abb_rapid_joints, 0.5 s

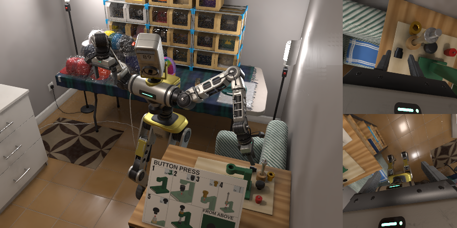R joints 163 16 -122 74 -24 109 -132, 328 -92 455, 0 0 -100, 0 -100 0, 110. L joints 37 137 -77 113 87 -52 95, 105 654 93, -11 41 -91, 97 26 -1, 46. Torso joints 386. Base. Camera 1332 927 1221, -69 -43 -58, -53 85 0
T_ROB_R: MoveAbsJ [163.0,15.7,-121.9,73.8,-24.0,108.7,-131.5], vmax, fine, tool0;
T_ROB_R: g_MoveTo 110.0;
T_ROB_L: MoveAbsJ [37.4,137.1,-77.3,113.1,86.8,-52.1,95.2], vmax, fine, tool0;
T_ROB_L: g_MoveTo 46.4;
Set_torso [385.7];
Set_base [0.0,0.0,0.0];

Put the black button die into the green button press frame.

T_ROB_L: MoveAbsJ [37.1,135.3,-80.1,113.9,81.8,-49.0,99.0], vmax, fine, tool0;
